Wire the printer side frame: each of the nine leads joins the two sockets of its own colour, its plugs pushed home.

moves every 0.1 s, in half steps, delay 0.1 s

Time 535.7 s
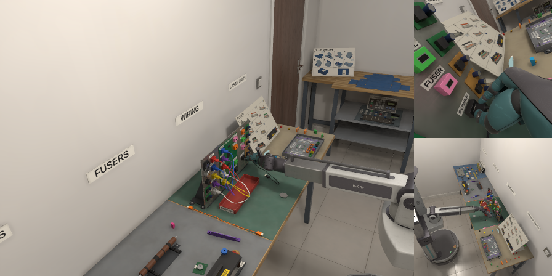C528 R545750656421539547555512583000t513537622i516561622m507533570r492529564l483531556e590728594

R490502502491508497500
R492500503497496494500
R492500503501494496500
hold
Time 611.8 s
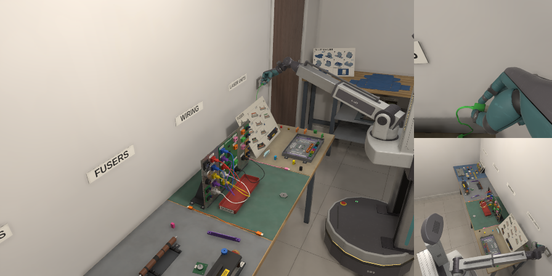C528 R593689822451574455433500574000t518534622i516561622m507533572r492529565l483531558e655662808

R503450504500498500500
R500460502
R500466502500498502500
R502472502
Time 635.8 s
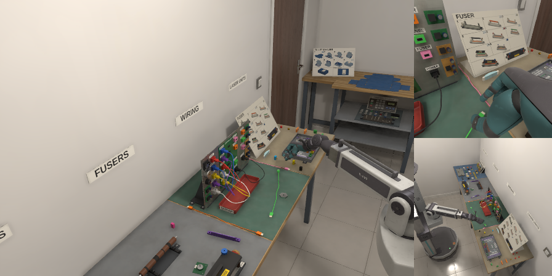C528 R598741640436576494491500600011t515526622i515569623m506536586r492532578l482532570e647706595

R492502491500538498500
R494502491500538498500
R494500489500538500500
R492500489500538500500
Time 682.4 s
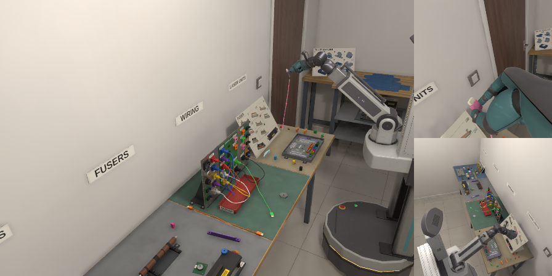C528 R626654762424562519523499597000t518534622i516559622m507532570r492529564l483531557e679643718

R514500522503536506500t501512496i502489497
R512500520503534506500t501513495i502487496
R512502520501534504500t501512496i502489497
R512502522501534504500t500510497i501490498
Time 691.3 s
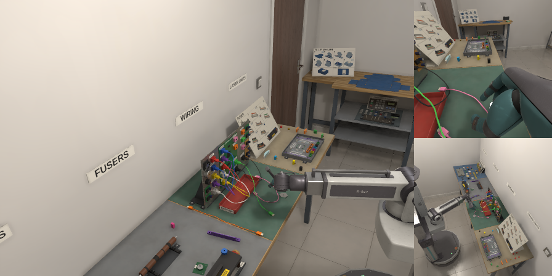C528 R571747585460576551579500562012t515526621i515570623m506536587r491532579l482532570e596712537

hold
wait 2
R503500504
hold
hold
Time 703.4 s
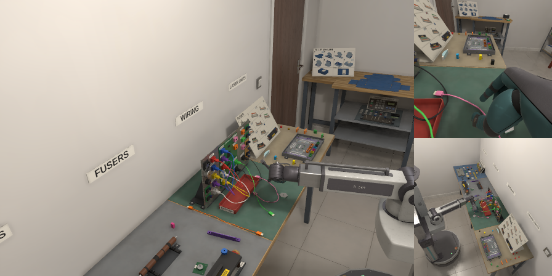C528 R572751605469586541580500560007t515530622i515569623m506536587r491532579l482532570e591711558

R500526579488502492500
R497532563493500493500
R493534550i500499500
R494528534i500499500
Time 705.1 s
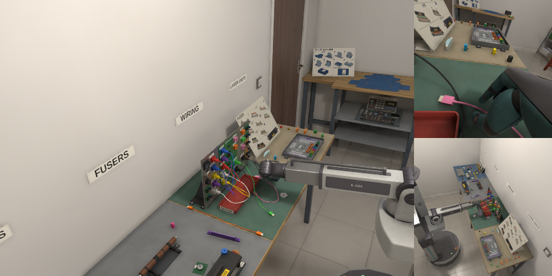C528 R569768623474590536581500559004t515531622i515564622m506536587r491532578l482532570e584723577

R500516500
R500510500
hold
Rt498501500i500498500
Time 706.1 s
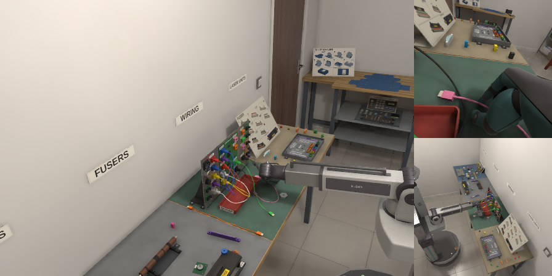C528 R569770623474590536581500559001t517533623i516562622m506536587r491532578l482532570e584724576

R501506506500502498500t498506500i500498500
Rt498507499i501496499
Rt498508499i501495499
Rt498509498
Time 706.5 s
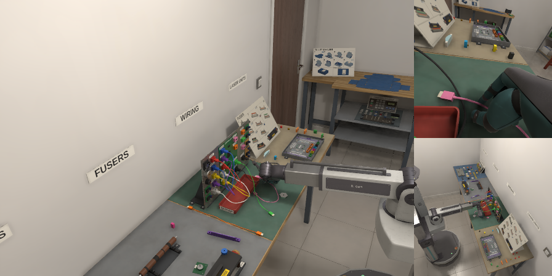C528 R569770623474590535581500559000t517534624i516560622m506536587r491532578l482532570e584724577

Rt498510498i499504501
Rt498510498i499504501
Ri499500500
Rt498511498i500496499
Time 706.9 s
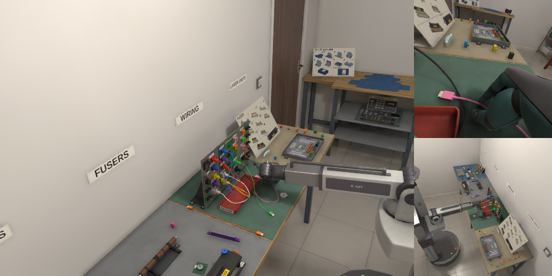C528 R569770623474590535581500559000t517537624i516561622m506536587r491532578l482532570e584724577

Rt498510498i501496499
Rt498511498i500497499
R501510506i500499500
Ri499506501
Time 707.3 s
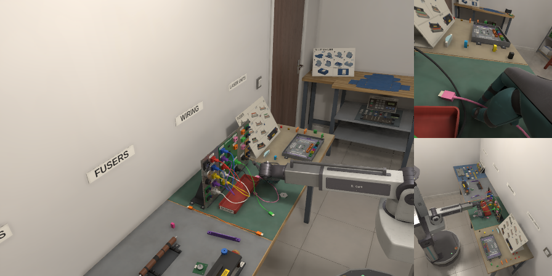C528 R569770623474590535581501559000t517537625i517557621m506537587r491532578l482532570e584724576

hold
Ri500501500
Ri501496499
Ri501497500
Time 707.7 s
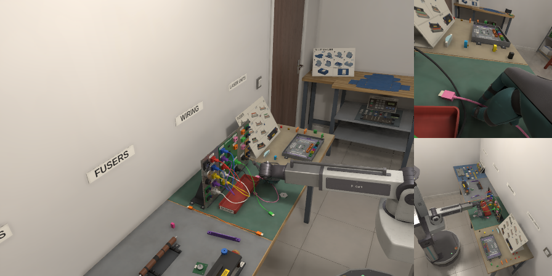C528 R569770623474590535581501559000t517538625i516560622m506537587r491532578l482532570e584724576

Rt498509497i499504501
Rt498510497
Ri499500500
R499508506i501496499
R499504506
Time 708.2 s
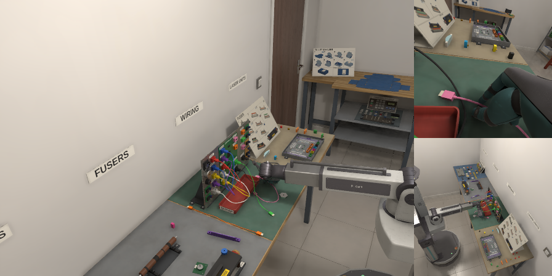C528 R569770623474590535581501559000t517538625i516561622m506537587r491532578l482532570e584724577

R501502506t498505497i500497499
R501498504t498505498i499505501
Rt498506498i499506501
hold
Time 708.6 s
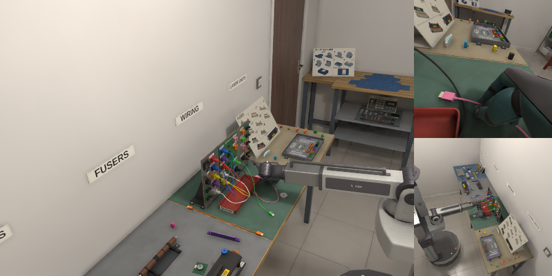C528 R569770623475590536581500558000t517542623i516559621m506537587r491532578l482532570e584724577

Ri500501500
Ri500501501
R500492502
R498480502
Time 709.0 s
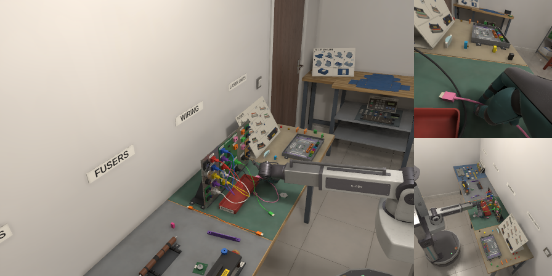C528 R569769623475590536581500558000t517544623i516564622m506537587r491532578l482532570e584724577

R498472502i500497500
R499470504i501495499
R499464504500502502500
R501456504502504502500t498501499i500497499
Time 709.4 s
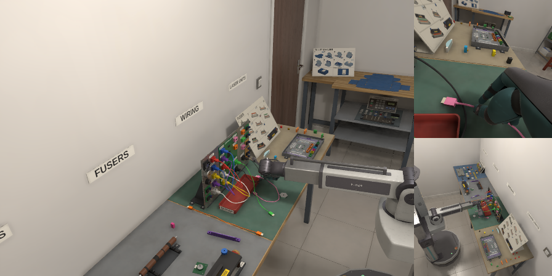C528 R569764624475590536581500558000t517544623i516562622m506537587r491532578l482532570e584719577

R501450504505504503500i499503501
R501448504505504503500i499505501
R501448504505506503500t498501499
R501450504505506503500i500499500
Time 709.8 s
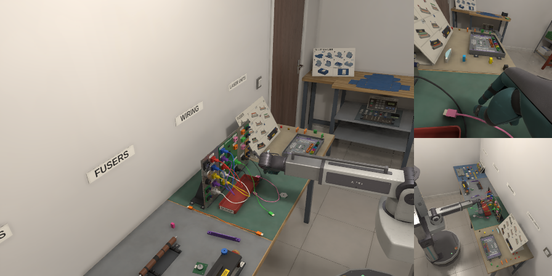C528 R569752624474588539583500556000t517543623i516563622m506537587r491532578l482532570e584709577

R501460504505504503500i501496499
R501474504504504501500t498501499i501495499
R500486502
Rt498500500i499504501
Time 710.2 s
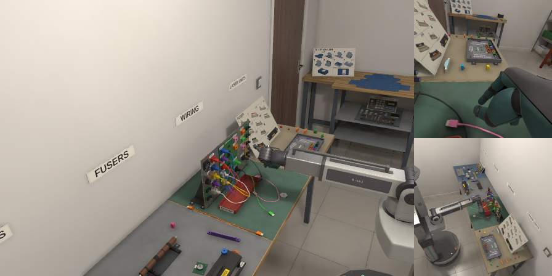C528 R569744625474587543585500553000t517542623i516559622m506537586r491532578l482532570e583704577

Rt498500500
Ri499503501
Ri500497499
Ri501496499
hold
Ri499504501
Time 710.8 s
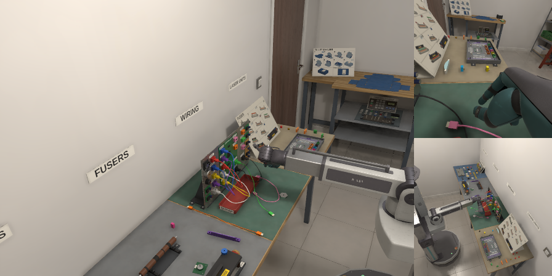C528 R569744625474587543585500553000t516541623i516559621m506537587r491532578l482532570e583704576

Ri499505501
hold
Ri500499500
Ri501496499
Ri501496499
hold
Ri499504501
Ri499505501
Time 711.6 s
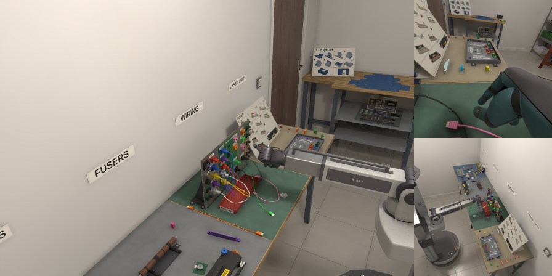C528 R569744625474587543585500553000t516541623i516560622m506537587r491532578l482532570e583704576

Ri499503501
Ri500498500
Ri501496499
Ri501495499
hold
Ri499504501
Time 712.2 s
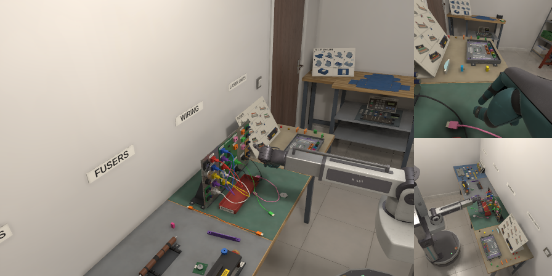C528 R569744625474587543585500553000t516541623i516559622m506537587r491532578l482532570e583704576

hold
Ri499503500
Ri500497499
Ri500499500
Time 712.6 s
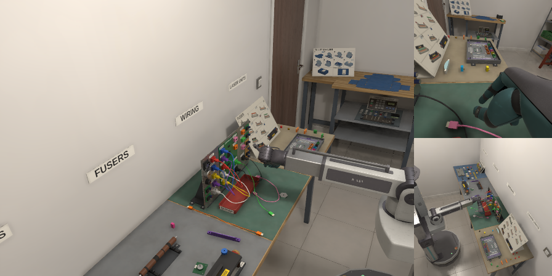C528 R569744625474587543585500553000t516541623i516563622m506537587r491532578l482532570e583704576

Ri500503501
Ri500503501
Ri500499500
Ri500496499
Rt498494499i500496499
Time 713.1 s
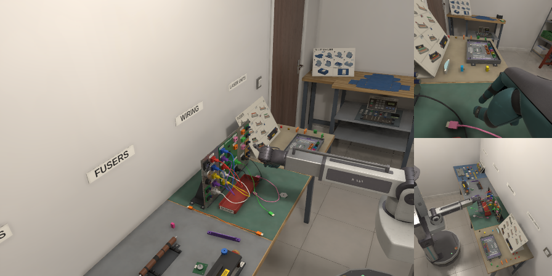C528 R569744625474587543585500553000t516541623i516563622m506537587r491532578l482532570e583704576

R500510500498498500500t499490499i500501500
R500524500498498498500i500503501
R500540498497496496500
R499552496495494497500
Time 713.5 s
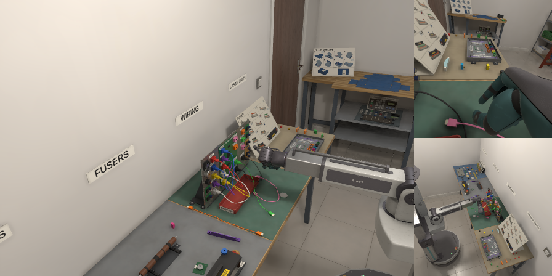C528 R569749624474587541584500554003t515532622i516564622m506537587r491532578l482532570e584708576

R501560496493494497500
R501560496493494497500
R501552496495494497500
R500542498
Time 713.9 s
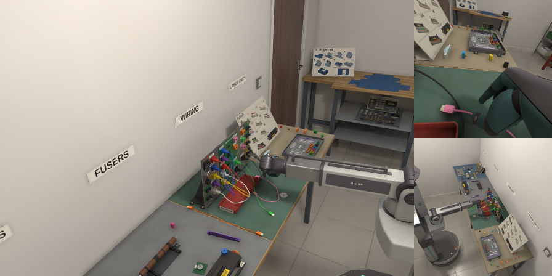C528 R570761623474590536582500558003t515532622i516564623m506536587r491532578l482532570e585717576

R500536500
R500530500
R500524500
R498518502
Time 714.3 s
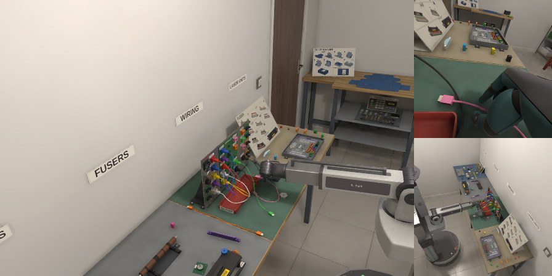C528 R570768623474590536581500558003t515532622i516564623m506536587r491532578l482532570e585723576

R498512502
hold
hold
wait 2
Rt500503500i500497499
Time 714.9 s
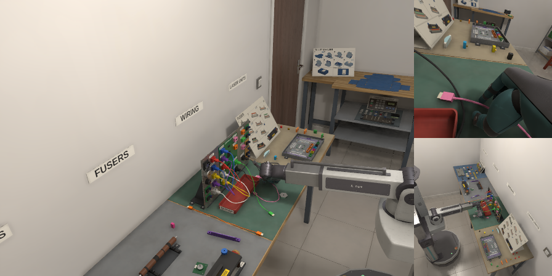C528 R570770623474590536581500558003t515532622i516564623m506536587r491532578l482532570e585724576

Rt499505500i500495499
Rt500505500i500498500
Rt500504500i500503500
Rt500504500i500502500
Ri500498499
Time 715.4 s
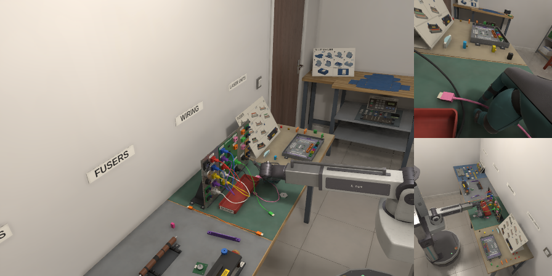C528 R570770623474590536581500558000t515537622i516562622m506536587r491532578l482532570e585724576

Rt500504500i500499500
Rt500504500i499503501
Rt500504500
Rt500504500i500499500
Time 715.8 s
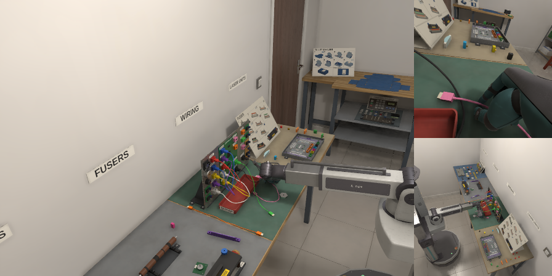C528 R570770623474590536581500558000t515540623i515564622m506537587r491532578l482532570e585724576

Ri501496499
Ri501495499
hold
Ri499504501
hold
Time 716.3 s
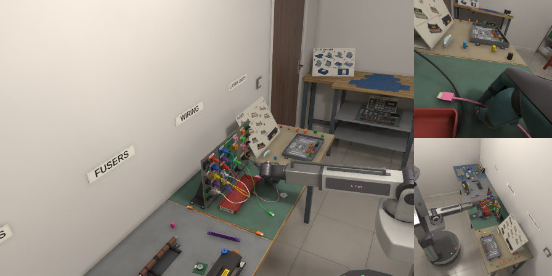C528 R570770623474590536581500558000t516541623i516560622m506537587r491532578l482532570e585724576

Ri499503501
Ri500498500
Ri501496499
Ri501495499
hold
Ri499504501
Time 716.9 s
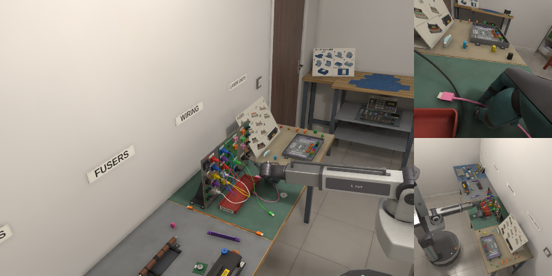C528 R570770623474590536581500558000t516541623i517559621m506537587r491532578l482532570e585724576

Rt499505499
Rt499507499i499503501
Ri500497500
Ri501496499
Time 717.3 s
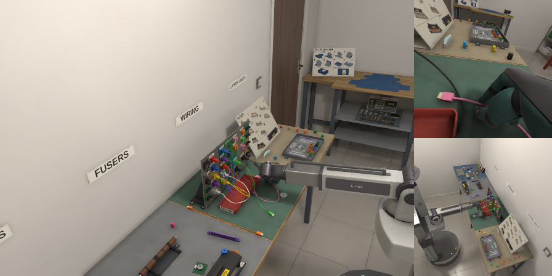C528 R570770623474590536581500558000t516542624i516562622m506538587r491532578l482532570e585724576

Rt499502498i500495499
Ri500497499
Rt499503498i500499500
Rt499506499i500498500
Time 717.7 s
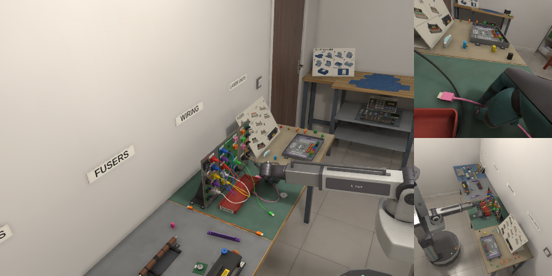C528 R570770623474590536581500558000t516541623i516557621m506537587r491532578l482532570e585724576

Ri500499500
Rt499506499i500497499
Ri501496499
hold
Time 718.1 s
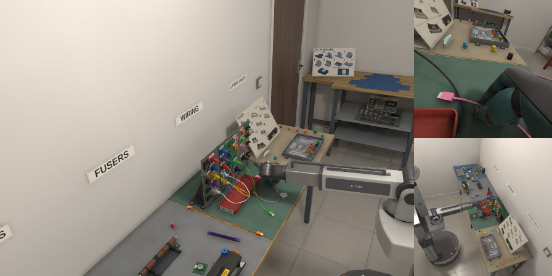C528 R570770623474590536581500558000t516542624i517556621m506538587r491532578l482532570e585724576

Ri500499500
Ri500497499
hold
hold
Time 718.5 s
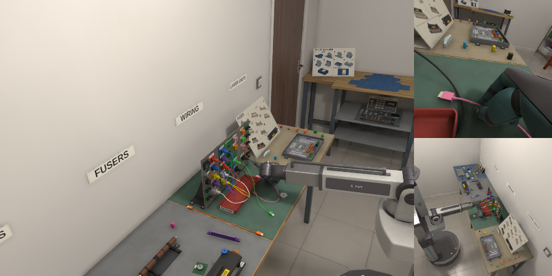C528 R570770623474590536581500558000t516542624i517555621m506538587r491532578l482532570e585724576

Ri500499500
Rt499503498
R500494500
R498482502i501496499
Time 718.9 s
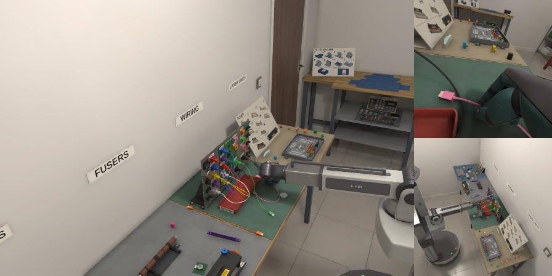C528 R570769623474590536581500558000t516541623i517555621m506538587r491532578l482532570e585724576

R499470504t499502499i501496499
R499462504i501496499
R499456504i500499500
R499448504502504502500t500510496i501494498m500499499r500499498l501500500
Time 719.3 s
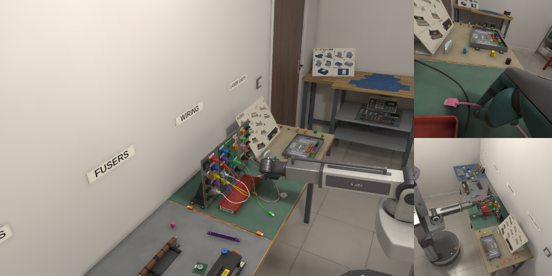C528 R569762623474590536581500558000t516540623i518552620m506537587r491532578l482532570e585719577

R499440506507508505500t501516493i502488495m500498496r500499496l501499497
R497438507507508505500t502520491i503484493l501499496
R499446506505506503500m501498496r500499496l502499496
R499460504504504501500m501498496r500499496l502500496
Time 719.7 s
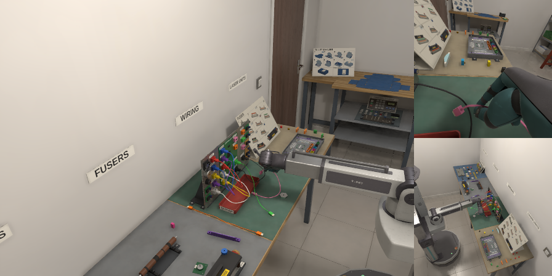C528 R569748625474587541584500554000t516542622i517551620m506537585r491531575l483531566e584707577

R499478504504504501500m501498496r500499496l501500496
R498490502m500498496r500499496l501499496
Rm500498496r500499496l500499496
Rm500498496r500499496l500500496
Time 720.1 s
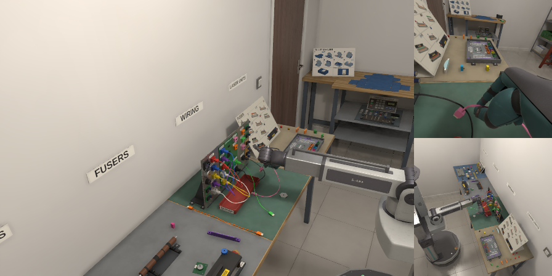C528 R569745625474586543585500552000t516542622i517551620m506536582r492529571l484530561e583705576

Rm500499496r500499496
Rm500499496r500499496l500501498
Rm500499496r500500496
R505500505m500499496r500500496
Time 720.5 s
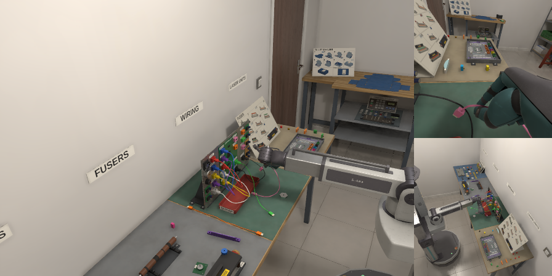C528 R569745625474586543585500552000t516542622i517551620m506536579r492528566l483531557e583705576

R517500515500504500500m501499496
R529498527500508500500m501499496r500500497l501500500
R539496536500510500500m500499496
R543498537500510500500m500499496
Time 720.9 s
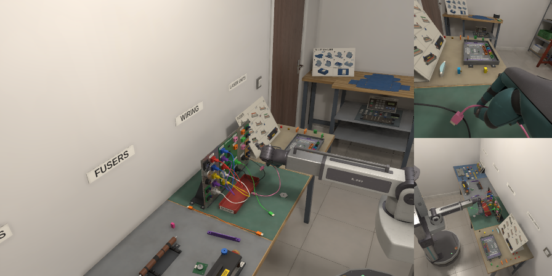C528 R575745630476586544588500548000t516542622i517551620m507535575r492528565l483531556e587705581

R546504539500510500500
R541512535500510500500t502518492m500499497
R532524529500510500500
R524534522m500499498
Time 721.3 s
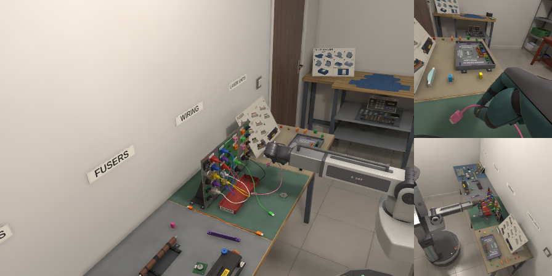C528 R583746636478586545590500543000t515542622i517551620m507534572r492528564l483531556e592706586

R517540517500504498500
R512540510500504498500
R509540506
R508538501500502500500
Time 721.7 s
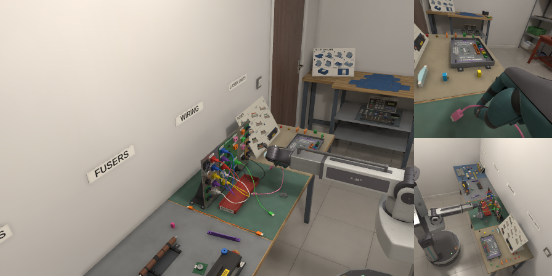C528 R587756640481587546592500539000t515542622i517551620m507533571r492528564l483531556e594714590

R508534497
R504532491
R504528489
R506528487
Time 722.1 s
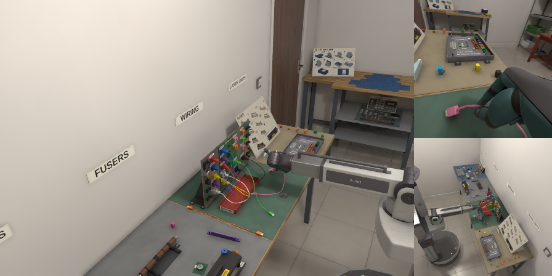C528 R589762638481586546592500539000t515542622i517551620m507533571r492528564l483531556e595719589

R506528487
R504526487
R502520489
R501514494
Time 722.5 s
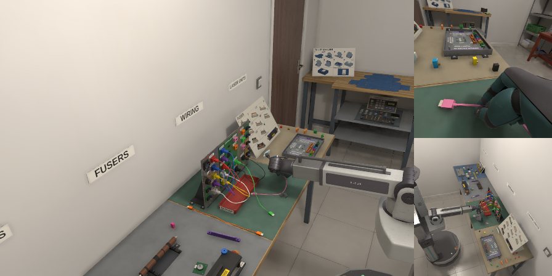C528 R590768635481586546592500539000t515542622i517551620m507533571r492528564l483531556e597725586

hold
hold
hold
Rt501516493i502487495m500499500r500501499l500500502
Rt500505496i500498499m500501503r500500503l500500506
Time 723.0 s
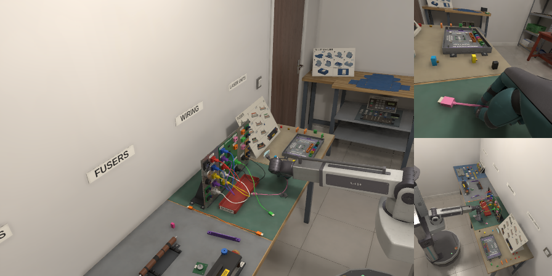C528 R590769635481586546592500539000t515542622i517551620m507533571r492529565l483531556e597725586

Rt500491499i499511502m500501508r499502510l500501510
Rt500485499i498517503m500502513r499501508l500500508
Ri498516503m500503509
Rt500491501m500502507r500501503l500500502
